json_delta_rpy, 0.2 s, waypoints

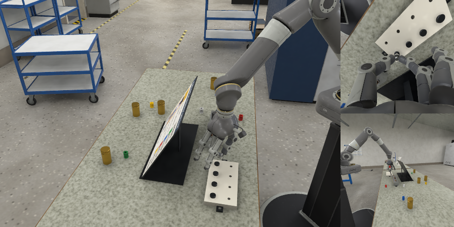R 597 -133 101, 0 0 -100, 100 8 0, 7, tips 0 -17 175, 30 95 176, 0 13 178, -30 98 175. Base. Camera 1185 576 854, -39 -75 -54, -88 47 -2

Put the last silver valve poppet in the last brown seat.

{"arm": {"position": {"x": -23.4, "y": -44.2, "z": 10.0}, "rotation": {"roll": 0.0, "pitch": 0.2, "yaw": 3.2}, "grip": 0.00, "thumb": {"thumb_x": 0.0, "thumb_y": 6.8, "thumb_z": -2.8}, "index": {"index_x": 0.0, "index_y": 0.5, "index_z": -0.4}, "middle": {"middle_x": 0.0, "middle_y": -10.6, "middle_z": -4.5}, "ring": {"ring_x": 0.0, "ring_y": 0.1, "ring_z": 0.0}}, "base": {"forward": -0.6, "left": 0.0, "turn_left": 0.0}}
